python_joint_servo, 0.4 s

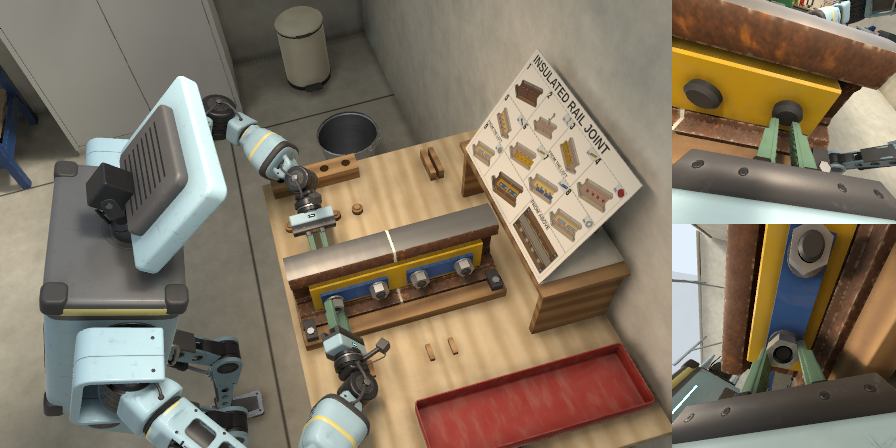R joints 88 51 -94 98 3 44 -60, 456 -76 100, -2 100 0, 45 1 -89, 35. L joints 93 53 -88 110 -50 32 -68, 457 75 97, 2 -90 -43, -100 -3 1, 16. Torso joints 408. Base. Camera 458 -764 1316, 4 61 -79, 97 -21 -12
right.servo_j([1.542, 0.883, -1.640, 1.708, 0.045, 0.768, -1.046])
right.gripper.move(0.035)
left.servo_j([1.628, 0.930, -1.533, 1.914, -0.872, 0.567, -1.187])
left.gripper.move(0.016)
torso.move(0.408)
base.move(0.000, 0.000, 0.000)

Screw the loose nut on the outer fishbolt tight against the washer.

right.servo_j([1.612, 0.879, -1.740, 1.711, 0.152, 0.766, -0.738])
right.gripper.move(0.028)
left.servo_j([1.629, 0.918, -1.538, 1.914, -0.877, 0.555, -1.178])
base.move(0.000, 0.000, 0.001)
